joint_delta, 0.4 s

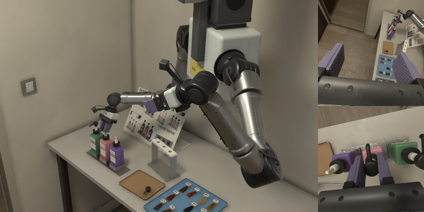R joints -2 17 21 83 37 -70 128, 424 -456 219, 41 19 -89, 42 -91 0, 25. L joints 21 58 23 125 -70 88 -14, 390 353 778, 43 -75 -51, -86 -51 3, 94. Torso joints 763. Base. Camera 743 1352 1313, -29 -84 -46, -95 32 1

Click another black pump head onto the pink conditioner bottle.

R503500499500495494504490 L503502499499502500501500 T499 B500500500
